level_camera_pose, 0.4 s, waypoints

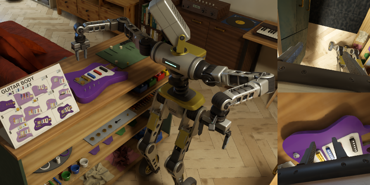R -334 1052 1813, 0 100 0, 80 0 60, 45. L 361 954 984, 0 100 0, -75 0 66, 110. Base. Camera 1189, 3 59 81, 100 -4 0
R416763703500600500580500560045 L590738496500600500425500566110 B500500500

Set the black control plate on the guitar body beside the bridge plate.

R427763725500600500546500589045
